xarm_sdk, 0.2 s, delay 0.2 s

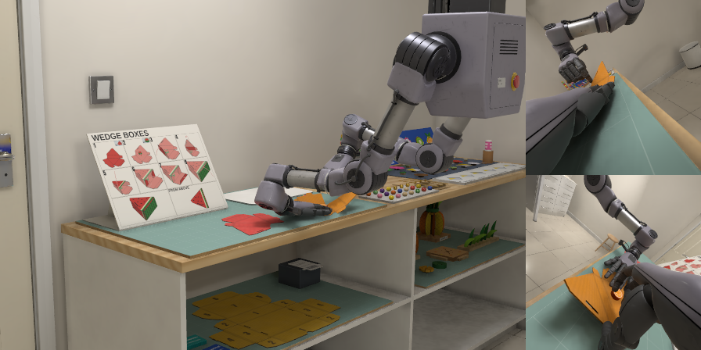R 494 -129 848, -1 13 -99, -6 99 13, 33, tips 15 13 111, 24 79 112, 5 44 74, -11 40 66, -27 37 59. L 479 47 759, -5 -39 -92, 4 92 -39, 30, tips 56 -104 74, 30 -143 97, 5 -153 102, -20 -145 98, -44 -122 85. Base. Camera -736 1781 1297, 62 -77 -17, -78 -63 0
right.set_servo_cartesian([494.2, -129.0, 848.1, 172.6, -0.1, -176.4])
right.set_gripper_position(295)
right.move_thumb(15.3, 13.2, 110.7)
right.move_index(23.8, 79.4, 112.4)
right.move_middle(5.0, 43.7, 73.8)
right.move_ring(-11.3, 39.8, 65.6)
right.move_little(-27.0, 37.4, 59.1)
left.set_servo_cartesian([479.0, 47.2, 758.5, -156.7, -1.6, 176.8])
left.set_gripper_position(262)
left.move_thumb(55.8, -103.7, 74.4)
left.move_index(30.3, -143.2, 96.9)
left.move_middle(5.0, -153.4, 102.0)
left.move_ring(-20.1, -144.5, 97.5)
left.move_little(-44.2, -121.8, 84.9)
base.move(0.0, 0.0, 0.0)

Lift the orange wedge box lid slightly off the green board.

right.set_servo_cartesian([495.7, -125.2, 852.8, 172.5, -0.2, -176.4])
right.set_gripper_position(280)
right.move_thumb(16.3, 14.6, 110.5)
right.move_index(24.1, 79.4, 112.9)
right.move_middle(5.0, 43.7, 73.9)
right.move_ring(-11.5, 39.8, 65.7)
right.move_little(-27.3, 37.3, 58.7)
left.set_servo_cartesian([476.0, 50.3, 750.5, -159.4, -2.8, 177.3])
left.set_gripper_position(124)
left.move_thumb(55.7, -103.7, 74.3)
left.move_index(30.2, -141.8, 98.6)
left.move_middle(5.0, -142.5, 112.1)
left.move_ring(-19.1, -136.9, 105.3)
left.move_little(-44.4, -122.3, 84.2)
